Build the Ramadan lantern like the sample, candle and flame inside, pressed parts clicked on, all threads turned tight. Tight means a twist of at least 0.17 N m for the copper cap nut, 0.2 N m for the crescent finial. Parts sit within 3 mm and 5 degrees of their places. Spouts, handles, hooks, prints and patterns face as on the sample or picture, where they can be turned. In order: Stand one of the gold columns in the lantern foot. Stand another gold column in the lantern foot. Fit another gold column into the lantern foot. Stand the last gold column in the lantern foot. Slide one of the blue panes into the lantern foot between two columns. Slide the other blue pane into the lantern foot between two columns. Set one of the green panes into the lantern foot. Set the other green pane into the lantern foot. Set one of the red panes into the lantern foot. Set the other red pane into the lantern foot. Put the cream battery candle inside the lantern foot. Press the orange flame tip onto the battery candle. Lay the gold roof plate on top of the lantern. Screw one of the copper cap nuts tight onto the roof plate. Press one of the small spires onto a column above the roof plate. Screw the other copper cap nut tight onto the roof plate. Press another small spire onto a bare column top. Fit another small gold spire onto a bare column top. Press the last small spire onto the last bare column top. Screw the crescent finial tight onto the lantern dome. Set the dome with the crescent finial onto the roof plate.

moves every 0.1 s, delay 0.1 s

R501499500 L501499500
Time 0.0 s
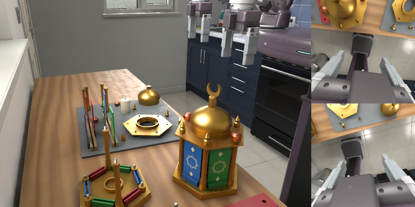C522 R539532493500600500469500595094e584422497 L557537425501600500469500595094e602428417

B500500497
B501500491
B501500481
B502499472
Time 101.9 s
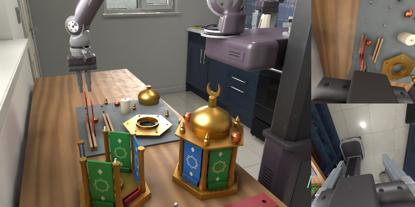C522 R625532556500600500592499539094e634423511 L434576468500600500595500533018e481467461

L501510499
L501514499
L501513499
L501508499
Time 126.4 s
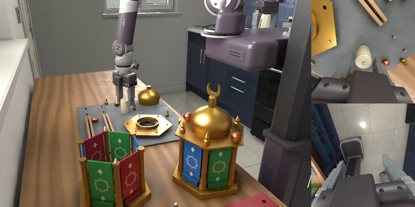C522 R625532556500600500592500539094e634423511 L467599494500600500421500561054e489476483

L501499499500500500460
L501499499500500500460
L501499499500500500460
L501499499500500500490
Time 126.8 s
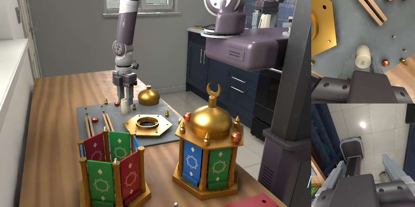C522 R625532556500600500592500539094e634423511 L467599494500600500421500561038e489476483

L501496499500500500490
L501492498500500500490
L501486491
L502480480
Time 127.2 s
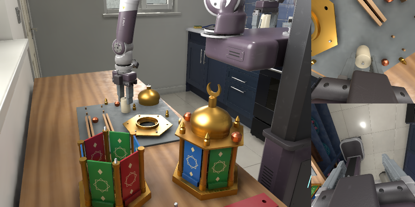C522 R625532556500600500592500539094e634423511 L467597494500600500421500561038e489475483

L502474469
L502469461
L502466456
L502465454
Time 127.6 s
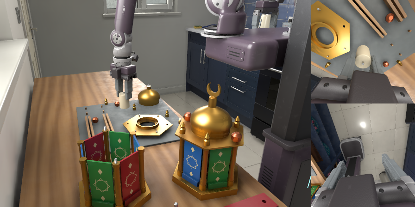C522 R625532556500600500592500539094e634423511 L468586480500600501421499561038e490464474

L503465454
L503465455
L502464454
L502465454
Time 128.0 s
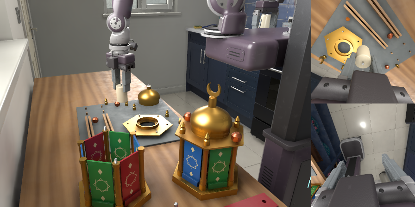C522 R625532556500600500592500539094e634423511 L469571461500600501421499561038e495451459

L503466453
L503467452
L502471450
L502477448
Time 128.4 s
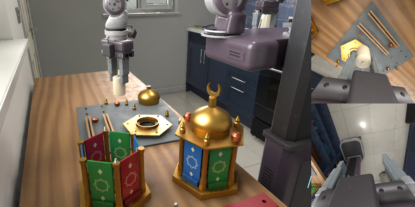C522 R625532556500600500592500539094e634423511 L470557441500600501421499561038e504440446

L503484445
L503490444
L503495442
L502497443498500500500
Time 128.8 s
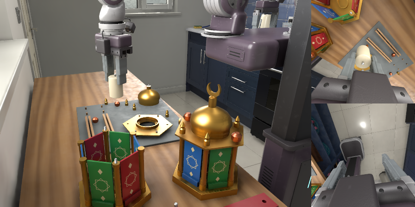C522 R625532556500600500592500539094e634423511 L472551418500600502421499561038e509437435

L502499442
L503499443
L503504444
L503511446
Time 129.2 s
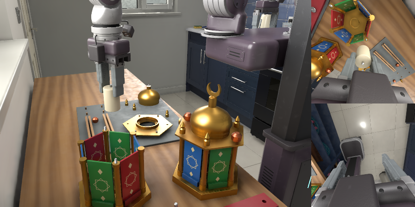C522 R625532556500600500592500539094e634423511 L473551394500600501421499561038e509440422

L502524454
L501538466
L501549480
L501553492499499500500
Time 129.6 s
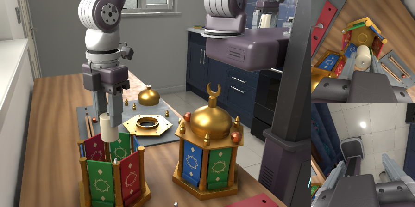C522 R625532556500600500592500539094e634423511 L474564376500600501421499561038e507452409

L501550499
L501542501
L501532501
L500521501
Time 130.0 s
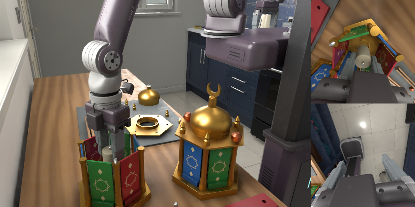C522 R625532556500600500592500539094e634423511 L474584375501600501421500561038e501467402

L500511501
L500503501
hold
hold
